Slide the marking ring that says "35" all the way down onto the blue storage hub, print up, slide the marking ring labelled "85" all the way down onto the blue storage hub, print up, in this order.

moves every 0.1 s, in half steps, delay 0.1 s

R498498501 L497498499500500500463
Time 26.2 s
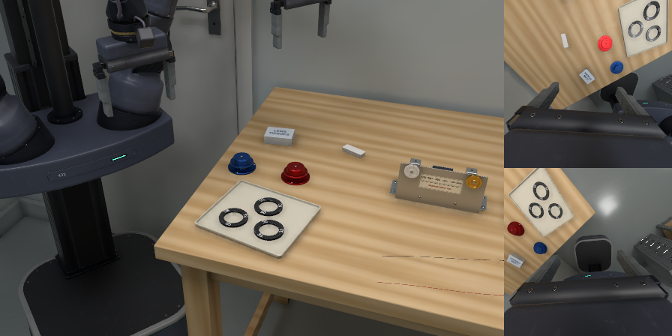C533 R445614478500600500415500447110e368553491 L523608541500600500415500447110e461548589

L495502491
L492508479
R496500500 L486520457
L479534431
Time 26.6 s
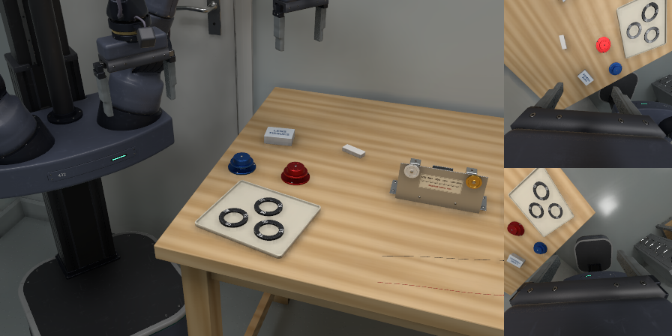C533 R445614478500600500415500447110e368553491 L521610535500600500415500447079e463548587

L476542414
L474546408
L474548408
L472550405
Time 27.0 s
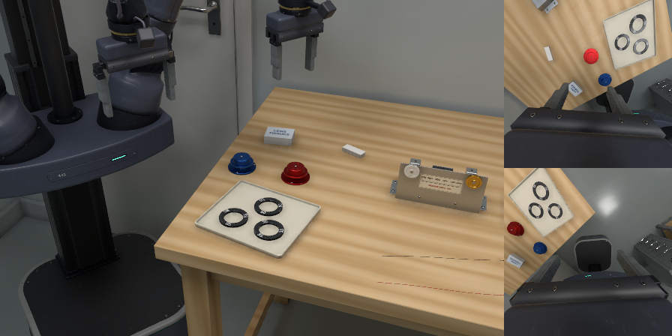C533 R445614478500600500415500447110e368553491 L517619518500600500415500447073e467550580

L472550405
L471554407
L473556411
L475556412
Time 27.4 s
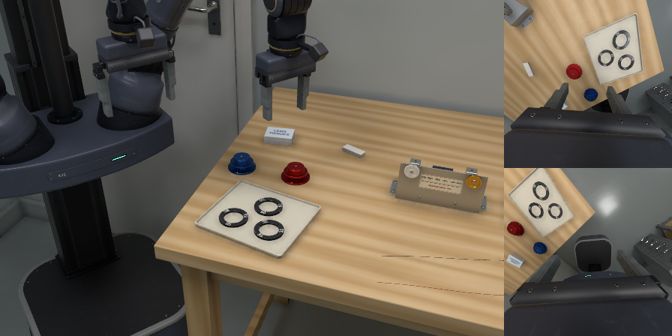C533 R445614477500600500415500447110e368553492 L511633495500600501415500447073e475557562

L475560410
L476564411
L476568419
L478572422
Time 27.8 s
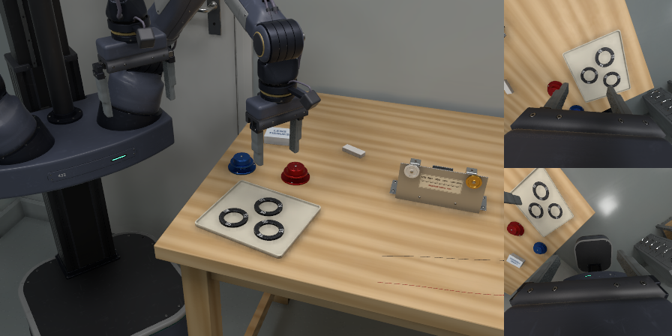C533 R445614477500600500415500447110e368553492 L506645477500600501415500447073e477563549

L482572436
L485570453
L490556473
L495536489
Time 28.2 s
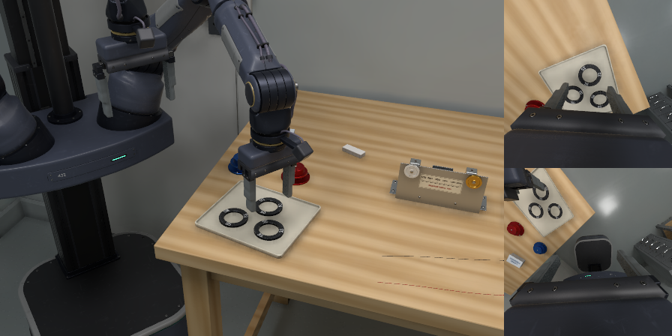C533 R445614477500600500415500447110e368553492 L503662465500600501415500447073e478574535

L499520498
R498498501
L498498501
hold
hold
